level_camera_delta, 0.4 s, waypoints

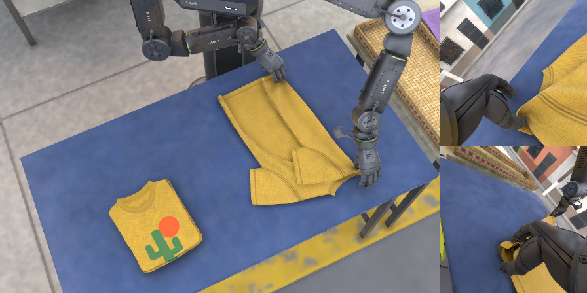R 122 1461 994, 0 100 0, 84 0 -54, 44, tips 13 11 105, 18 68 105, 3 68 105, -11 68 102, -23 70 92. L 371 1462 609, 0 100 -3, -19 3 98, 45, tips 12 -11 104, 17 -68 106, 4 -68 105, -11 -68 102, -23 -70 92. Base. Camera 2268, -4 90 44, 100 4 0

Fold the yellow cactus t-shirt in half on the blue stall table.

R495497505500495500500t500500500i500500500m500501500r500500500l500500500 L504498491500500500501t500500500i501499500m500500500r500500500l500500500 B500500500
